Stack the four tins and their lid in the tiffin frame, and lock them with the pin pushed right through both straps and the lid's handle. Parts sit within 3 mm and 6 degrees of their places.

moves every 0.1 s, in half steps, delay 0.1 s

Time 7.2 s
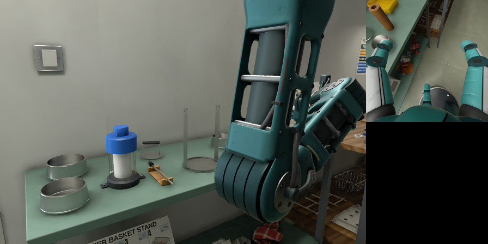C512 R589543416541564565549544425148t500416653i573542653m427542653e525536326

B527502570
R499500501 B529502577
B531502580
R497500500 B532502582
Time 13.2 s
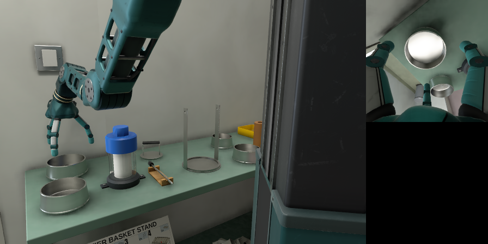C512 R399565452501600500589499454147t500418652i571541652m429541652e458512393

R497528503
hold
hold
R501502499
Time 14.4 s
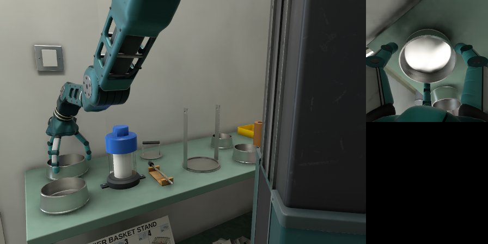C512 R399579452500600500589500454129t500426653i562536654m438536654e456509394

Rt500498499i504503498m496503498
hold
Rt500502499i500500499m500500499
Rt500506500i496498500m503498500
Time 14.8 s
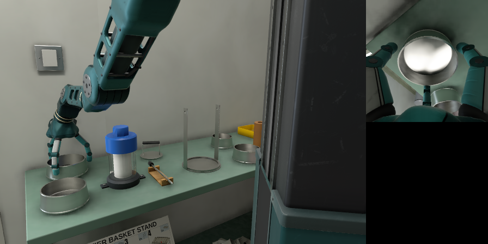C512 R399579452500600500589500454135t500424653i566538653m435538653e456509394

Rt500506500m504498500
Rt500504500i496498500m504498500
Ri496498500m504498500
Rt500498500i499500500m501500500
Rt500501501i495497501m505497501
Rt500505502i490494502m510494502
Rt500508501i487492502m513492502
hold
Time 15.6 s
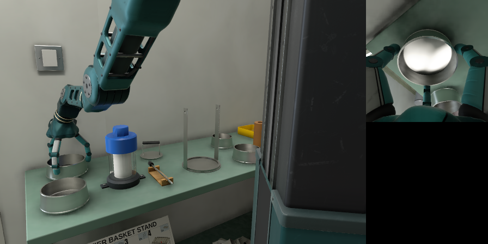C512 R399579452500600500589500454123t500431653i561535653m440535653e456509394

hold
R501488501
R507474502501502499500
R525458510501504499500
R546450515500508500500
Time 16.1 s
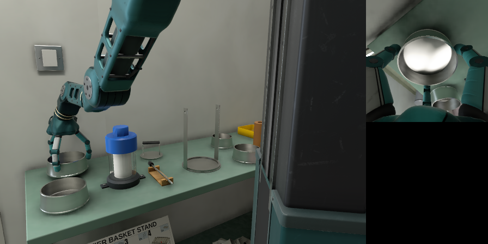C512 R400576452500600500588500453122t500431653i561535653m440535653e457510394

R567438526500512500500
R581434530500514500500
R586430533500514500500
R587432535499514499500
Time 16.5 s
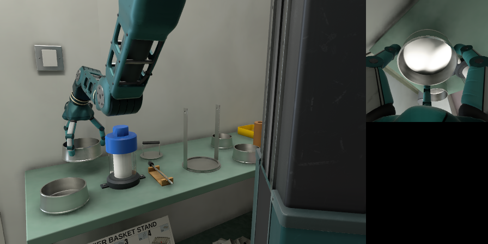C512 R414564457500600501584501446122t500431653i561535653m440535653e464515393

R587432535499516499500
R587430535499518499500
R587430535500518500500
R589432533500520500500
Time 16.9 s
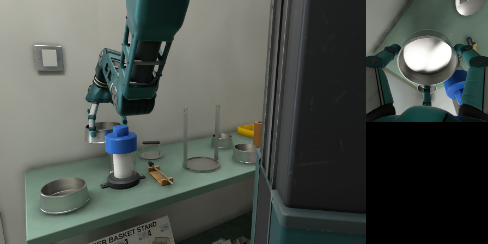C512 R434548465500600501576501435122t500431653i561535653m440535653e473515398

R592434531499522499500
R593436526499524499500
R597440515500520500500
R600444507500516500500
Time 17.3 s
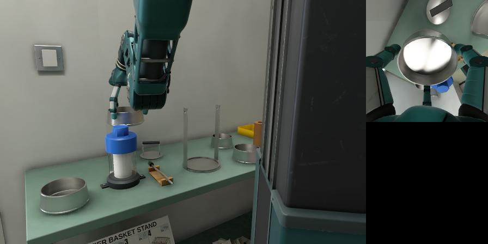C512 R450537470500600501567501425122t500431653i561535653m440535653e478514402

R602446503499512499500
R602446503499508499500
R603446501499506499500
R605448503500506500500
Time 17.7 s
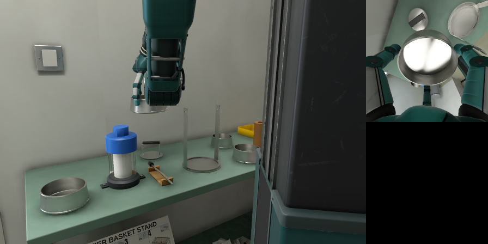C512 R471526470500600501561501420122t500431653i561535653m440535653e487512406

R606452504500506500500
R606458504499506499500
R609466505499504499500
R610478503500504500500
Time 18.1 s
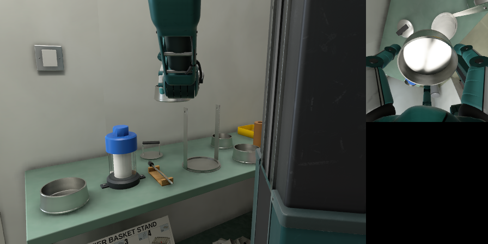C512 R493516471500600500557501418122t500431653i561535653m440535653e499508410

R603498504500504500500
R589522503500504500500
R564552502
R541578501499502499500
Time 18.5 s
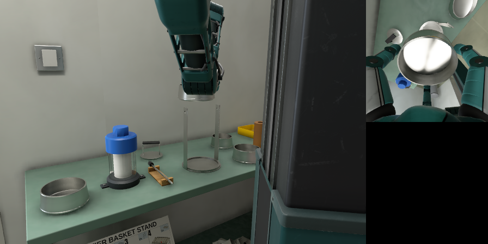C512 R514520472499600500555501417122t500431653i561535653m440535653e513507409

R518600500
R506610500
R499614499
R499614499
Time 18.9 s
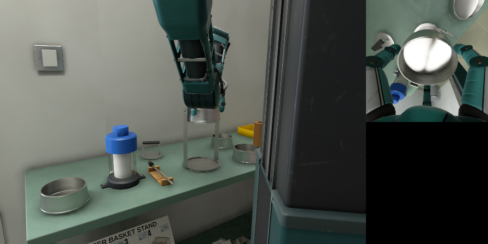C512 R517538472500600499555500416122t500431653i561535653m440535653e512513403

R500614497
R501612499
R500604500
R500590500
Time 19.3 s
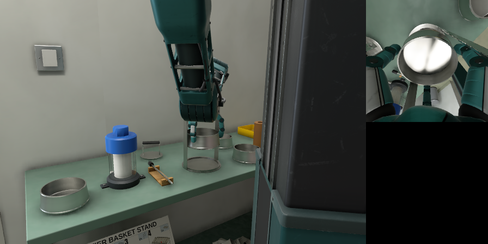C512 R517562472500600499555499416122t500431653i561535653m440535653e510520396

R500566500
R500546500
R500522500
hold
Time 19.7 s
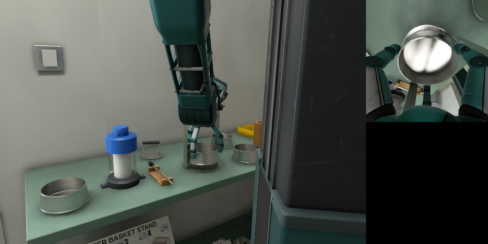C512 R517575472500600500555500416122t500431653i561535653m440535653e510522393

hold
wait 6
R500504500
R500508500
R500512500
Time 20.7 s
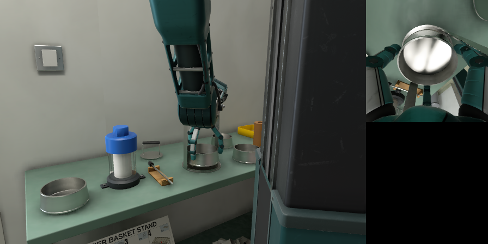C512 R517575472500600500555500416122t500431653i561535653m440535653e510522393

R501514499
R501512499
R500508500t500505501i491495501m509496501
Rt500502500i497498500m503498500
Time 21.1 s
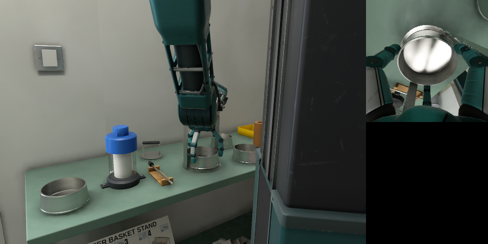C512 R517578472500600500555500416122t500431653i561535653m440535653e510522393

Rt500499500i501500500m499500500
Rt500499500i501501500m499501500
Rt500498500i501501500m498501500
Rt500497500i502501500
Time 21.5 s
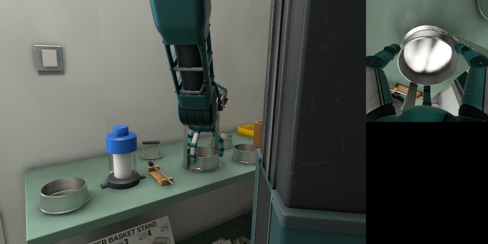C512 R517578472500600500555500416126t500430653i562536652m438536652e510522393

Rt500495500i504502500m496502500
Rt500495500
hold
hold
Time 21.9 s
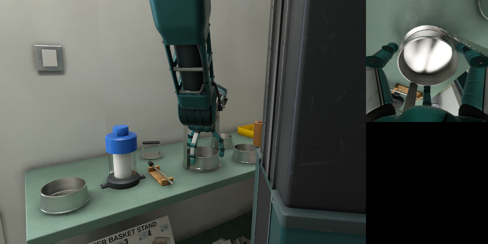C512 R517579472500600500555500416134t500425653i566538652m435538653e510522393

hold
hold
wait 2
R499480499
R499456499
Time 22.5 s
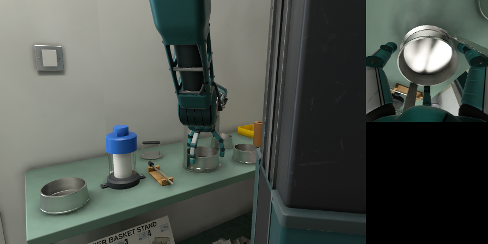C512 R517578472500600500555500416136t500423653i566538652m434538653e510522393

R500424500
R501402499m499500500
R503388500
R500386500
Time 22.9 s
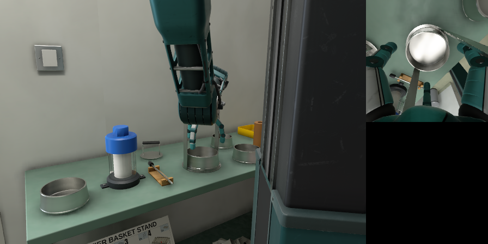C512 R517562471500600500555500416137t500423653i566538652m434538652e510521394

R500392500
R496400498501500501500
R479414489505494503500
R457428476510488505500
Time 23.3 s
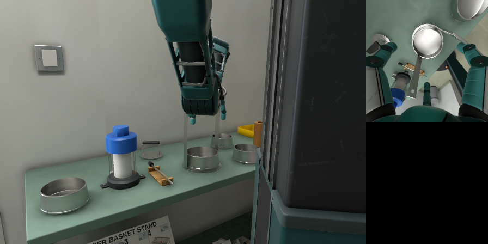C512 R517540471500600502555502416137t500423653i566538652m433538652e511516400

R433442464514480506500
R412452453518474505500
R401464446521472505500
R398474443521474505500
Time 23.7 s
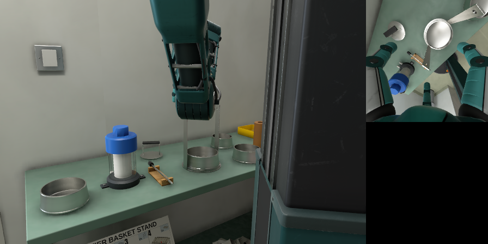C512 R502529464495599513566513426137t500423653i566538652m433538652e508519398

R400480442521474505500
R398484441520474504500
R398488441518476505500
R399492438517478504500
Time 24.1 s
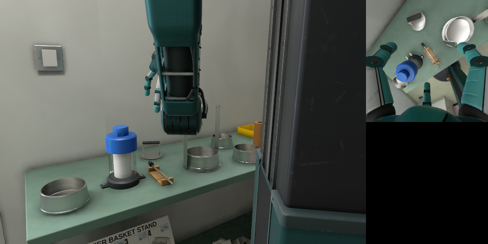C512 R481524453489596527578525442137t500423653i566538652m433538652e500526389

R400496436513482502500
R402498435510484502500
R403502434505486503500
R406504431503488503500
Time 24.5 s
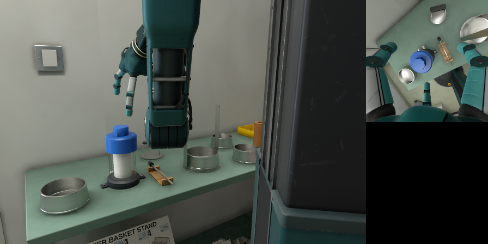C512 R458524438484593534584531456137t500423653i566538652m433538652e490531376

R408508430499492501500
R409514428496494501500
R412520426490496501500
R416526425486496499500
